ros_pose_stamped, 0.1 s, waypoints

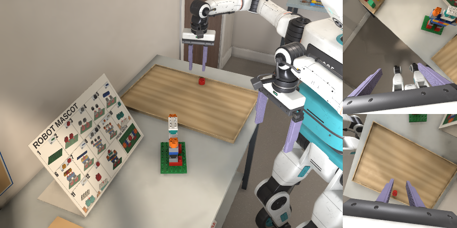R 315 -507 173, 0 0 -100, 82 -57 0, 44. L 368 61 276, 0 0 -100, 0 -100 0, 128. Base. Camera 977 673 1001, -32 -71 -63, -91 42 0
right_pose: {position: {x: 0.3152, y: -0.5066, z: 0.1734}, orientation: {x: -0.885, y: -0.465, z: -0.002, w: 0.001}}
right_gripper: {position: 0.0437}
left_pose: {position: {x: 0.3681, y: 0.0605, z: 0.2762}, orientation: {x: 1.000, y: 0.001, z: -0.001, w: 0.001}}
left_gripper: {position: 0.1280}
base: {forward: 0.0000, left: 0.0000, turn_left: 0.000}

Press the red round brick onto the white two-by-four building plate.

right_pose: {position: {x: 0.2578, y: -0.5732, z: 0.1324}, orientation: {x: -0.895, y: -0.446, z: -0.001, w: -0.001}}
left_pose: {position: {x: 0.3682, y: 0.0603, z: 0.2767}, orientation: {x: 1.000, y: 0.001, z: 0.000, w: 0.000}}
